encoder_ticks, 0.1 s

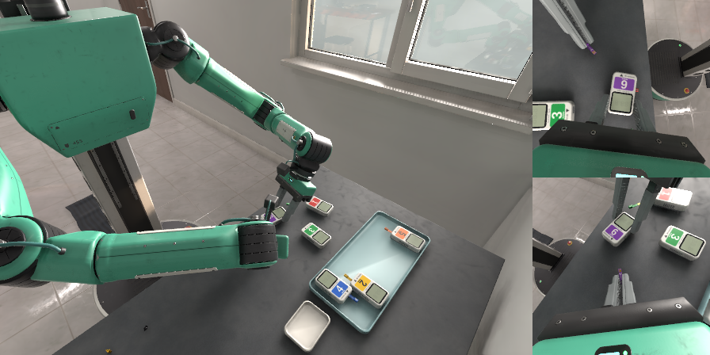R joints 66 1 -78 57 -81 78 -81, 593 146 26, -37 45 -81, 77 64 0, 5. L joints 26 43 -27 100 -102 94 -71, 531 264 19, -11 -48 -87, -98 21 0, 44. Torso joints 633. Camera 902 -141 589, -57 53 -63, 70 72 -2
2796,2062,1161,2700,1124,2934,1131,5,2349,2533,1739,3182,885,3123,1245,44,633

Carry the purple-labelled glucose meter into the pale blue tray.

2825,2087,1165,2762,1118,2934,1196,0,2360,2538,1742,3195,894,3132,1257,30,633
